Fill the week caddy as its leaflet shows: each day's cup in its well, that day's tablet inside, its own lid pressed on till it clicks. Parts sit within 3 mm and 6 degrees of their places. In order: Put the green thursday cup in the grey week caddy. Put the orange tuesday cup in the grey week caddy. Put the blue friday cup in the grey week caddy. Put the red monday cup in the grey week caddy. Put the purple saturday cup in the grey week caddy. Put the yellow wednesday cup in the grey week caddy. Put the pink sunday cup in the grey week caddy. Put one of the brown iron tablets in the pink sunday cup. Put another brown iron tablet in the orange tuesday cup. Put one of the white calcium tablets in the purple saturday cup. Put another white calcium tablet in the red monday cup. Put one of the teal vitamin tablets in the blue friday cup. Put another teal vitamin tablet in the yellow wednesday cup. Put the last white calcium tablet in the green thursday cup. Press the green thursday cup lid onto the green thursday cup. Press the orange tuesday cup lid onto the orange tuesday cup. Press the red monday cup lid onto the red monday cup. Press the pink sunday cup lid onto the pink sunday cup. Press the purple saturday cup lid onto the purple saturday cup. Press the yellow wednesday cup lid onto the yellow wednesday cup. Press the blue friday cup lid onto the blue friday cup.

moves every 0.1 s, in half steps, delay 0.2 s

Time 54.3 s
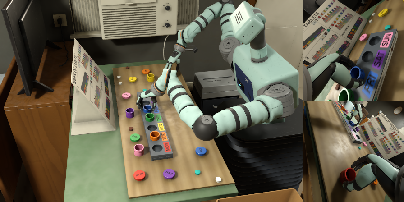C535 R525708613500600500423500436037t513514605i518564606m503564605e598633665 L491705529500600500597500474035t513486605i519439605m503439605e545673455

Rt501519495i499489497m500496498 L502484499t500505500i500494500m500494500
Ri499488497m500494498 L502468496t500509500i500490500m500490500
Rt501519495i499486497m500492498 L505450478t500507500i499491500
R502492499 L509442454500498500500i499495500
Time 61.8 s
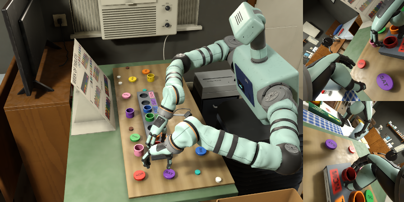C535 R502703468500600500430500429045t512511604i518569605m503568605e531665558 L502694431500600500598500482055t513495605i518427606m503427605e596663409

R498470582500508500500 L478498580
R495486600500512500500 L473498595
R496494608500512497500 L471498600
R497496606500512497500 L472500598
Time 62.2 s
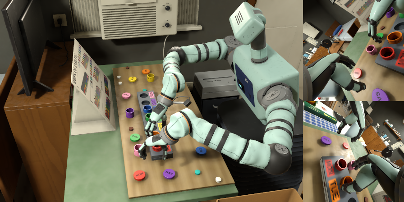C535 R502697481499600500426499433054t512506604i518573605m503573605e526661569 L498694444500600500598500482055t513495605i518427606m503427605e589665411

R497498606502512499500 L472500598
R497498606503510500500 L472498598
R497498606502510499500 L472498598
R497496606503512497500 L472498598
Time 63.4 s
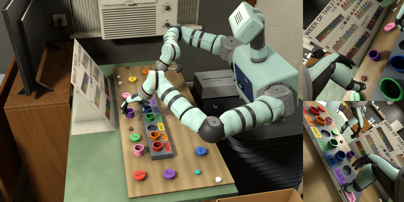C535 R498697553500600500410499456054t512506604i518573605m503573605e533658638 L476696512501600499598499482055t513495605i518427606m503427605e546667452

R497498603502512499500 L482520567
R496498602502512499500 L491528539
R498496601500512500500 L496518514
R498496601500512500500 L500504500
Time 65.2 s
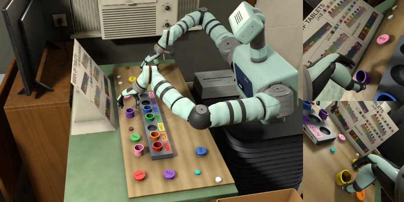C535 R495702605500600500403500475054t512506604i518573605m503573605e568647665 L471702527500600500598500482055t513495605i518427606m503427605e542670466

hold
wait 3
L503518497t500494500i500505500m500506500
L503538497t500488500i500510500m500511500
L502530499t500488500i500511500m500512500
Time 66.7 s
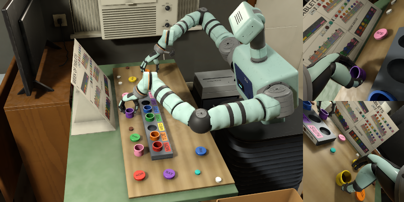C535 R495702605500600500403500475054t512506604i518573605m503573605e568647665 L472708527500600500598500482032t513482604i519438605m504437605e542674465

L506454501
L509440505
L517434512
L537446529
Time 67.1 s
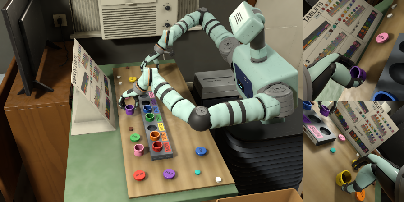C535 R495702605500600500403500475054t512506604i518573605m503573605e568647665 L472702527500600500598500482031t513482604i518439605m503438605e542671466

L555466548
L562484555
L560500554
L547514541
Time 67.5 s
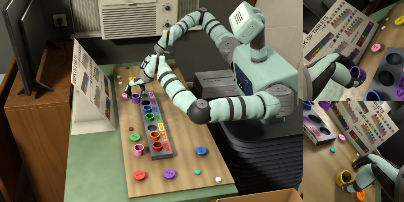C535 R495702605500600500403500475054t512506604i518573605m503573605e568647665 L481693536500600500598500482031t513482604i518439605m503438605e541665468

L530520524
L516520510
L507516502
L503510500
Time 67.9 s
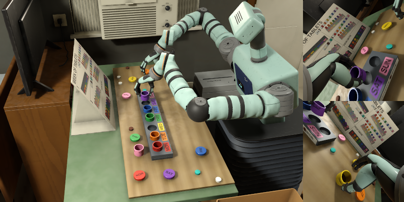C535 R495702605500600500403500475054t512506604i518573605m503573605e568648665 L489696544500600500598500482031t513482604i518439605m503438605e541665471

L502506499
L503504497
hold
L503498497
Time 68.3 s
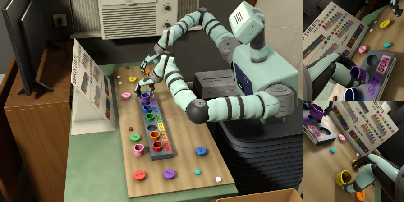C535 R495702605500600500403500475054t512506604i518573605m503573605e568648665 L489699544500600500598500482031t513482604i518439605m503438605e541667471

L502498499
L502498499
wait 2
L503502497
L503508497
L503512497
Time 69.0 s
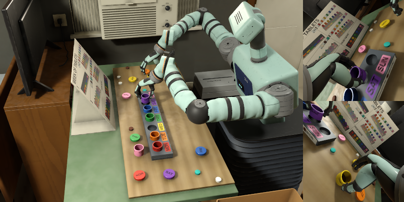C535 R495702605500600500403500475054t512506604i518573605m503573605e568648665 L489700544500600500598500482031t513482604i518439605m503438605e541668471

L503514500
L503516500
L503516497
L503510497
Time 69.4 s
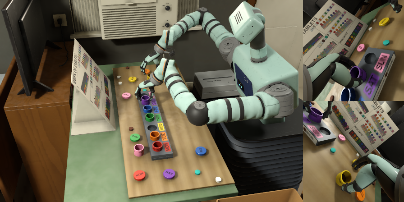C535 R495702605500600500403500475054t512506604i518573605m503573605e568648665 L489703544500600500598500482031t513482604i518439605m503438605e541669471

hold
hold
hold
R504518499t500507500i500494500m500494500 Lt500490498i499506499m501504499
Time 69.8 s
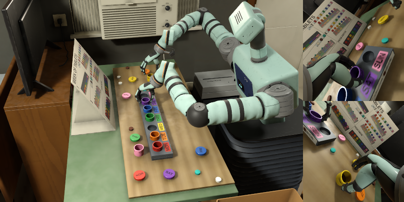C535 R495702605500600500403500475054t512506604i518573605m503573605e568648665 L489706544500600500598500482031t513482604i518439605m503438605e541671471

R504538499t500512500i500489500m500489500 L502498499500498500500t500499500i500500501m500501500
R502528499t500513500i500488500m500488500 Lt500501500i500499500m500499500
R502512499t500503500i500498500m500499500 Lt500501500i500499500m500498500
Rt501509499i500495499m500498499 Lt500501500i500498500m500497500
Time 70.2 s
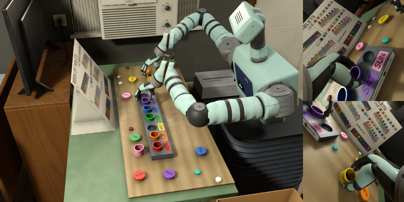C535 R495707605500600500403500475039t512513604i518566605m503565605e568649665 L489706544500600500598500483034t513484604i518438606m503438605e541671471

Rt501516496i500491498m501496498 L503494497t500502500i500497500m500497500
Rt502520495i499487497m501493498 L503482497t500509500i500491500m500492500
R503492500 L503470495t500510500i500491500m500492500
R505466496t502518496i499485497m500492499 L501460476500504500500
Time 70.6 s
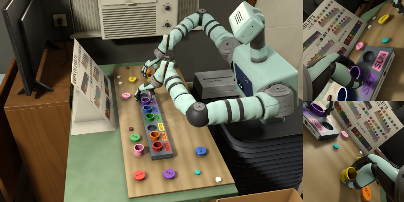C535 R495708605500600500403500475032t513518604i518563605m504563605e567649665 L489704544500600500599500483041t513487605i518433606m503433605e541670471

R503440487500498500500t502518495 L499456452500510500500
R502428462500496500500i500486497 L499468423500514500500t500501500m501499500
R503430435502496499500t502519495m500494498e452506480 L496486404500514500500
R503454412502496499500e429516468 L494494396500516500500
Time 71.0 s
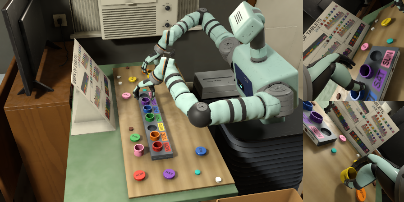C535 R495700603500600499404500474031t513518604i518562605m503562605e568648665 L489697537500600500598500478055t513495605i518427606m503427605e542667466

R502482399500494500500e415526454 L494496396500516500500
R503496394e412524443 L494498399500516497500
R504496392498496501500 L494498399499516498500
R506494394500494503500 L495496397500516500500
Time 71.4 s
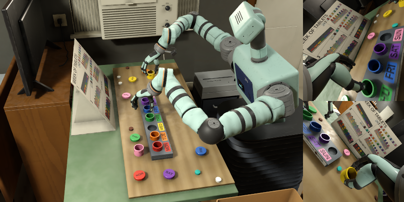C535 R495693583501600500405501470031t513518604i518562605m503561605e554651658 L487697514499600500594501466055t513495605i518427606m504427605e549670448

R506496394501494502500 L497496399500514500500
R506498394500496500500 L495496397500514500500
R504498395498496501500 L495498397500516500500
R504496395498496501500 L495502400500516500500
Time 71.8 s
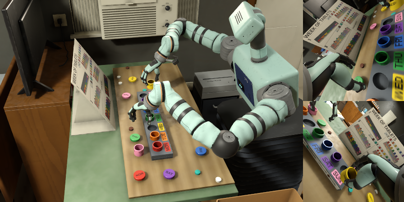C535 R496692560500600501406501467031t513518604i518562605m503561605e537654643 L486696492500600500589500455055t513495605i518427606m504427605e558672434

R506496394498496501500 L496508407499514498500
R504498395498494501500 L497520430499512498500
R504498395498494501500 L498526457498510501500
R504498398498496501500 L500516482
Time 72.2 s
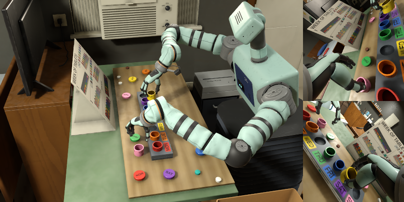C535 R496692536500600501407500464031t513518604i518562605m503561605e525654622 L484698470500600500584500445055t513495605i518427606m504427605e566674426

R504496398497496500500
R504498398497494500500 L503498503
R503504404498494501500
R503514425
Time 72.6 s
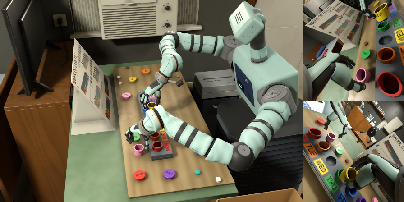C535 R497692512501600501408501461031t513518604i518562605m503561605e521654599 L484702466500600500582500442055t513495605i518427606m504427605e568676424

R502522452497498503500 L503496503
R501520479
R500516497
R501512504
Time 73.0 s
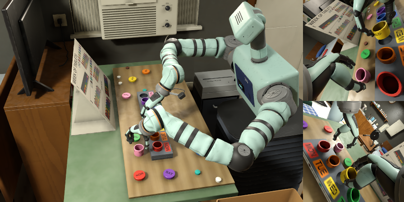C535 R497697497500600501409500459031t513518604i518562605m503561605e522656583 L484702466500600500582500442055t513495605i518427606m504427605e568676424

R503508503
R501502502
R501500502
hold
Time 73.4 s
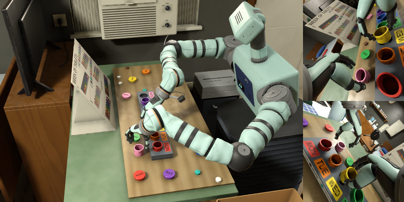C535 R497699497500600500409500458031t513518604i518562605m503561605e522659582 L484702466500600500582500442055t513495605i518427606m504427605e568676424

R503498503
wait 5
R502496506 L501496504
R501496507
L501496504
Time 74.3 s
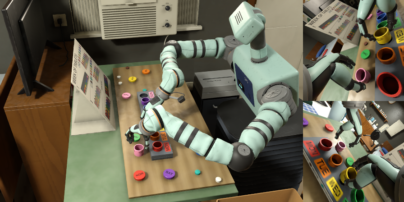C535 R497700497500600500409500458031t513518604i518562605m503561605e522659582 L484702466500600500582500442055t513495605i518427606m504427605e568676425

hold
L503496503
hold
hold
hold
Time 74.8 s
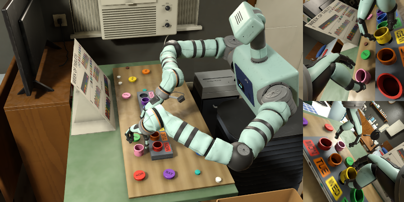C535 R497700498500600500409500458031t513518604i518562605m503561605e522659583 L484702467500600500582500442055t513495605i518427606m504427605e567676425

hold
R503502503
R504506502
R504510502
R503514503
R503516503
R503516503
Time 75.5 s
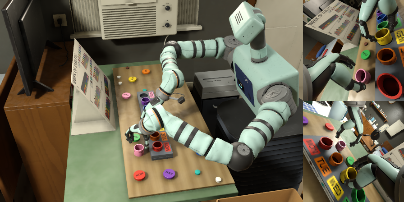C535 R497702498500600500409500459031t513518604i518562605m503561605e522660583 L484702467500600500582500442055t513495605i518427606m504427605e567676425

R503508503
hold
R503498503
hold
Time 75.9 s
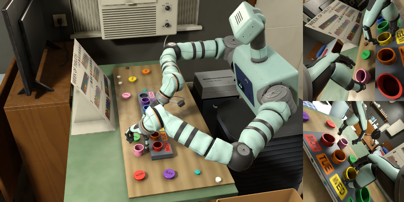C535 R497705498500600500409500458031t513518604i518562605m503561605e522662583 L484702467500600500582500442055t513495605i518427606m504427605e567676425

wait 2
R501498502500498500500t500510498i499493499m500497499 L503516503t500494500i500505500m500506500
Rt500501500i500499500m500499500 L504534502t500489500i500510500m500511500
Rt500499500i500501500m500501500 L504528502t500488500i500511500m500512500
Rt500499500i500502500m500502500 L501512502t500499500i500502500m500501500
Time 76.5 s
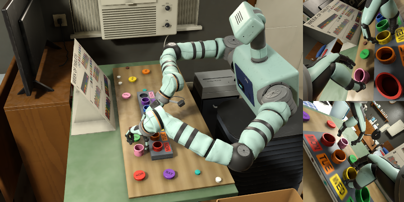C535 R497705498500600500409500458032t513517604i518563605m503562605e522662583 L484705467500600500582500442050t513492605i518429606m504430605e568677425

Rt500499500i500502500m500503500 L501504502t500494499i500504499m500502499
R503494503t500498500i500503500m500503500 Lt501487498i499508499m500504499
R503482503t500490500i500508500m500508500 Lt501481495i499512497m500508498
R501470507t500492500i500507500 Lt501483496i499512498
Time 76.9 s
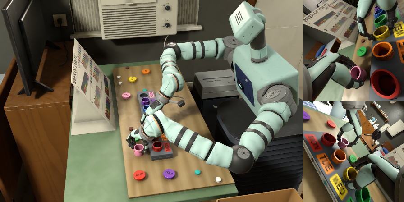C535 R497705498500600500409500458037t512515604i518565605m503564605e522663583 L484708467500600500582500442035t513484604i518437605m504437605e568680425

R496460527i500504500 Lt501482495i500513497m500507498
R489458553500502500500 L503490503
R483470579499504498500 L503468503t502481495i500514497m500507498
R478486596500506497500 L502446506m500508498
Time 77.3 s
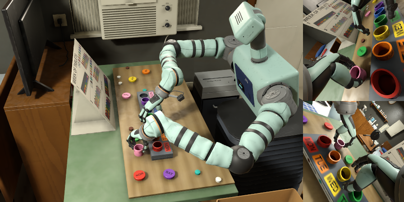C535 R496699501500600500409500458051t512508604i518572605m503571605e521659585 L484708467500600500582500442032t512482604i518438605m503438605e568680425

R476494603502506499500 L503434513500498500500
R475498604502506499500 L503432526500496500500
R475498604502506499500 L503452560500494500500m500507498
R476498603502506499500 L504474593500490500500
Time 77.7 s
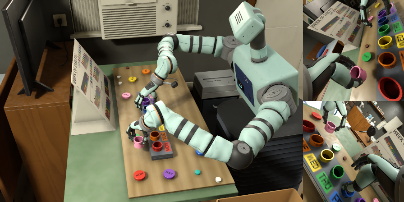C535 R491697522500600500408500462051t512507604i518571605m503572605e521658603 L484697468500600500582500443031t513482604i518438605m503439605e567675425

R476498603502506499500 L504488608500488500500
R476496603500506500500 L505494613500490500500e454502551
R475496601 L507496611500490500500
R475498601502504499500 L507498609500488500500
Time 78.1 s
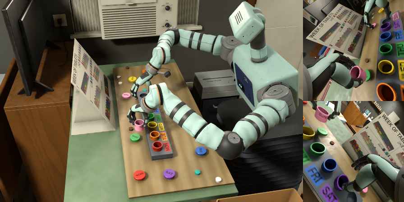C535 R485697545501600500406501466051t512507604i518571605m503572605e525658623 L485692489500600500586500450031t513482604i518438605m503439605e560670431

R475496601502506499500 L507496609501488502500
R476496600502506499500 L507496609501490502500
R476498600503506500500 L507496609500490500500
R476498600501506502500 L507498609500488500500
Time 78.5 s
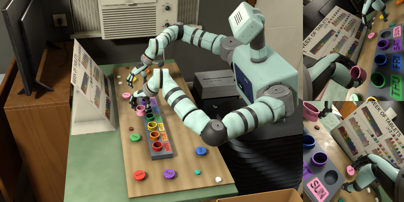C535 R479697567501600500405501469051t512507604i518571605m503572605e534659640 L485692513500600500590500457031t513482604i518438605m503439605e550668444

R478498599500506500500 L506498607501488502500
R478496599500506500500 L506496607501490502500
R477496597500506500500 L507498606501490502500
R477496597502506499500 L506502601501490502500
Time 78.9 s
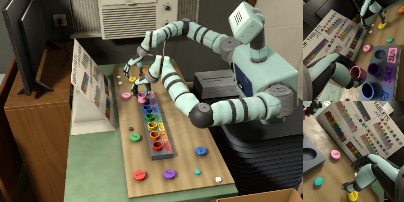C535 R473697590501600500404501473051t512507604i518571605m503572605e544658651 L486692538501600499594499466031t513482604i518438605m503439605e543665462

R476496600502506499500 L505512579501490502500
R476496600501506502500 L504522551501492502500
R478496596501504502500 L504522523
R477498594501506502500 L504516505
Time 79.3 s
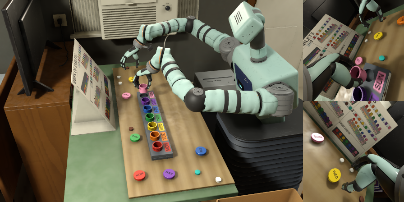C535 R467697612502600500403502477051t512507604i518571605m503572605e551656657 L487695558501600499596499473031t513482604i518438605m503439605e540662483

R477514589501506502500 L503510497
R482532582502506499500 L503508497
R489544553
R496546524501504502500 L502500499
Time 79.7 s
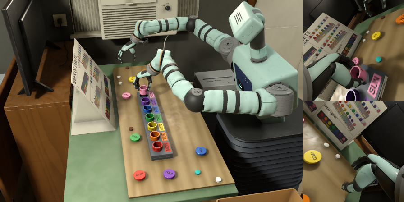C535 R462700633502600500402501481051t512507604i518571605m503572605e555657660 L487699560500600500596500474031t513482604i518438605m503439605e540665485

R502526506 L503500497
R503506497
hold
R503496497
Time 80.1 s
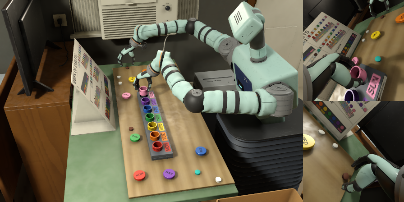C535 R461708639501600500401501483051t512507604i518571605m503572605e555660661 L487700560500600500596500473031t513482604i518438605m503439605e540666485

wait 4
L503496497
R503494495 L503496495
hold
hold
hold
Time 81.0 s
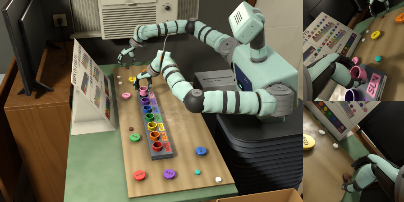C535 R461708638501600500401501483051t512507604i518571605m503572605e555660660 L487700559500600500596500473031t513482604i518438605m503439605e540666485

L503496497
R503496497
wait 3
L503502497
L502508496
L502512496
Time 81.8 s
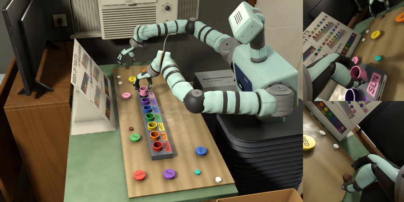C535 R461708638501600500401501483051t512507604i518571605m503572605e555660660 L487700559500600500596500473031t513482604i518438605m503439605e540666485

L503514497
L504516499
L503516500
L502508499
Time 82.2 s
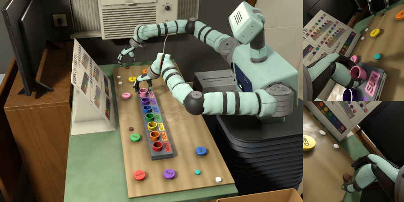C535 R461708638501600500401502483051t512507604i518571605m503572605e555660660 L487704559500600500596500474031t513482604i518438605m503439605e540668484

L503500497
hold
hold
R502514499t500504500i500497500m501497500 Lt501485497i499510498m501505499
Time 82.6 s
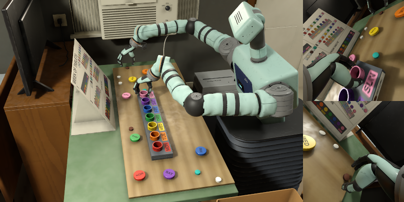C535 R461707638501600500401501483051t512507604i518571605m503572605e555660660 L487705559500600500596500473031t513482604i518438605m503439605e540669484

R502530499t500509500i500492500m501492500 L503498497500498500500t500495499i499504499m500502499
R503526500t500513500i500488500m500488500 Lt500501500i500499500m500499500
R504510499t500512500i500488500m500488500 Lt500501500i500499500
R503502497t500510500i500488500m500488500 Lt500501500i500498500m500498500
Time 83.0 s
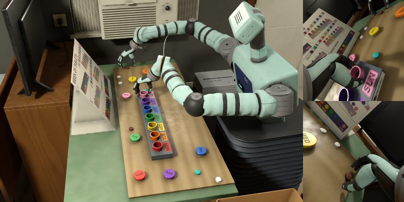C535 R461711638502600500401502483045t512510604i518568605m504569605e555662660 L487706559500600500597500474032t512483604i518438605m503439605e540669484

Rt500510500i500487500m500489500 L502494499t500502500i500498500m500497500
Rt500501499i500497499m500499500 L502484499t500506500i500494500m500494500
Rt501506498i499494498m500498499 L502470496t500508500i500492500m500492500
R506504501t501509497i499493497m500498498 L498460478500496500500i500494500
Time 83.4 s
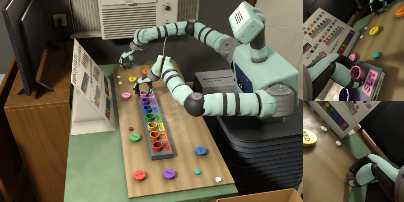C535 R460712638501600500401501483019t512524605i518557606m504554605e555662660 L487705559500600500597500474037t512485604i518435605m503436605e540669485

Rt501508498m500497499 L493456457500494500500
Ri500496499m500497499 L486468433500492500500
L483484413500490500500
L482494406500490500500
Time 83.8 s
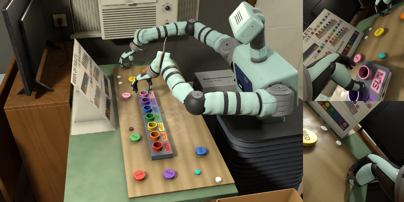C535 R461713638501600500401501483014t513527603i518553604m503554604e555662660 L486698554500600500597500477051t512492604i518428605m503429605e540665481

Rt500506499 L480496407499490498500
L480496407499488498500
R504496499 L480498407499488498500
R505470496 L482498406499490498500
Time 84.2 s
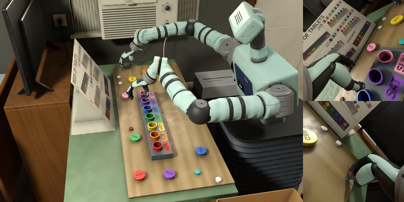C535 R461713638501600500401501483014t513527604i518553604m503554604e555662660 L481697534500600500599500484052t512493604i518428605m503429605e542665467

R505440491500498500500e496478495 L480502407500490500500
R513422469 L484518415500488500500
R521424444500498500500 L488536426500490500500
R527450423502496499500 L492544452500492500500
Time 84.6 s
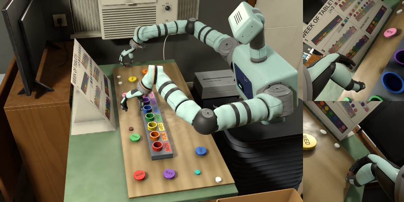C535 R461707637501600500401501483014t513527604i518553604m503554605e555659661 L476697514501600500600499492052t512493604i518428605m503429605e545666454

R531478406 L498542478499494498500
R534492399499498498500 L501526494
R535496398499496498500 L502506499500498500500
R535496398500496500500t499507498m500496499
